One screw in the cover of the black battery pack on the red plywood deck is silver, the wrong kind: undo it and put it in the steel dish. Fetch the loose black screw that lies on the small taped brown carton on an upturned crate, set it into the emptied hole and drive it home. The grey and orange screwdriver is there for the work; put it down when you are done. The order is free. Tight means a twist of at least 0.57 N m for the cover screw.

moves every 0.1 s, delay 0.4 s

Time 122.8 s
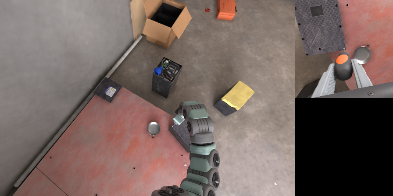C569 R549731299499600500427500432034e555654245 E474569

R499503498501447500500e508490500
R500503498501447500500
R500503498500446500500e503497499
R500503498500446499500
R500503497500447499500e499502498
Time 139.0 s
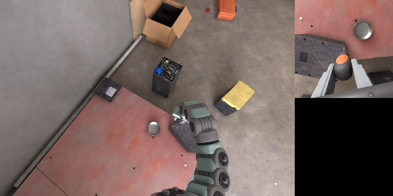C569 R549728298500600501410500543034e560648245 E474569

R539501469499547500500
R539502469499547500500
R540502469500548500500
R540501469500548500500
R540500469499547500500
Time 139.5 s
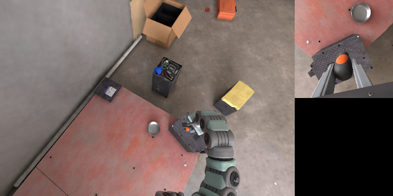C569 R567726285500600500463500593034e566647232 E474569

R539501470499546499500
R534503475500540499500
R527507479500532500500
R516510488500519500500
R505511497500507499500
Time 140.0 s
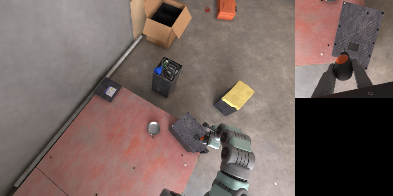C569 R588727268499600500549501587034e571648218 E474569

R493507507
R488503515
R483505522
R479507527
R474512531
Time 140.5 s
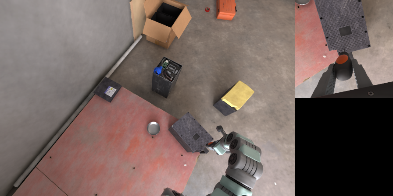C569 R598731261499600501579500561034e572650213 E474569

R472516534
R470523536
R469529536
R471533536
R473536535
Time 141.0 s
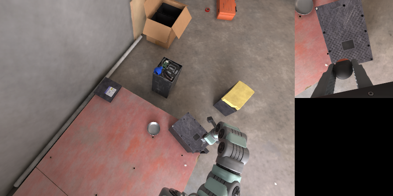C569 R588734275500600500579500561035e569654222 E474569

R476541531
R479544527501500499500
R483544522
R487542516
R492536511
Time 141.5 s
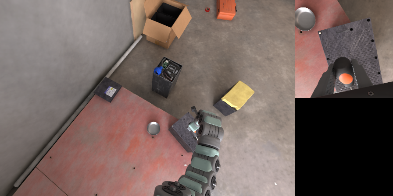C569 R573752293499600499579501561035e559663241 E474569

R494531507
R497523505
R498517503
R499509501
hold
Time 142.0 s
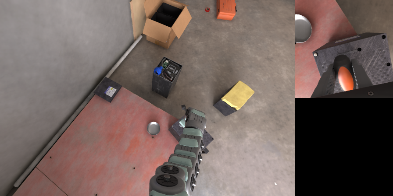C569 R566774302499600499579501561035e548670259 E474569

hold
R500502498500500500515
hold
hold
hold
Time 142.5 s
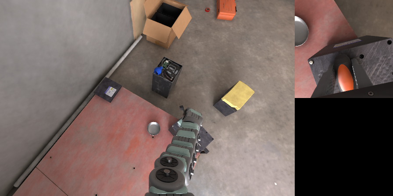C569 R565780304500600501579500561034e545670266 E474569

hold
R501502499
R501500499
R502489499
R501477500
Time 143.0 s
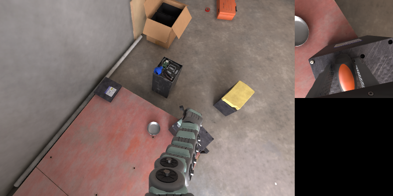C569 R565780304500600501579499561049e545670266 E474569

R496472500
R489476498
R479487496
R470499492
R465504492
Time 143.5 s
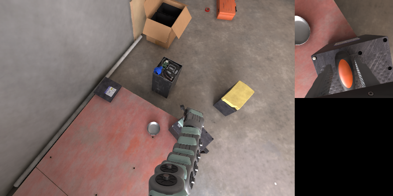C569 R565774303500600501579499561049e546670261 E474569

R468505492
R480503496
R492501500
hold
hold
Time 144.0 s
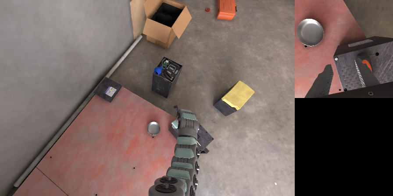C569 R552770299500600500579499561049e543672250 E474569

hold
hold
R501509500499499500496
R501518499
R501518501
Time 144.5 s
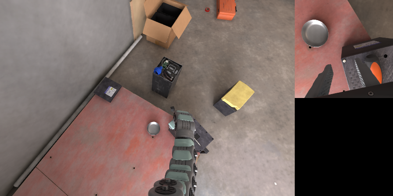C569 R548770299500600501579500561049e541674249 E474569

R501516499500500500496
R501513499500500500496
R500509499500500499496
R499503501500500499496
R499501500500500500496
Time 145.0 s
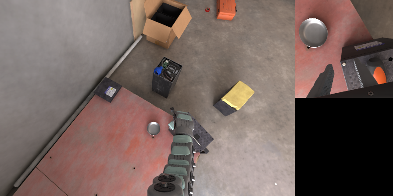C569 R548777299499600499578501562044e539675252 E474569

R500501500500500500496
R500501500500500500496
R500501500500500500496
R499500500500500500496
R499500499500500500496
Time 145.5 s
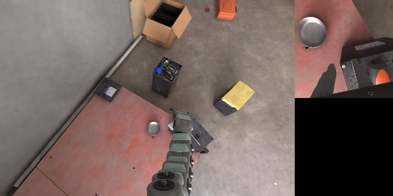C569 R549780299500600499579501562033e538675254 E474569

R500501500500500500495
R500500500500500500495
R500500500500500500495
R500501500500500500495
R500500501500500500495
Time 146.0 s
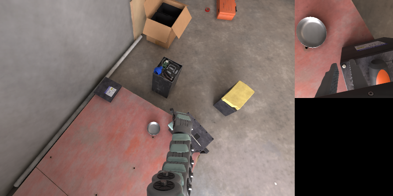C569 R549780299500600500579500562023e538676254 E474569

R500500500500500500495
R499500500500500500496
R500500500500500500497
R500500500500500500497
hold
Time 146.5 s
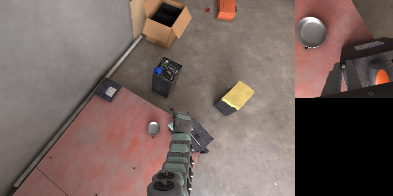C569 R549780299500600499579500562010e538676254 E474569

hold
hold
R500499500
R500498500
R500497500
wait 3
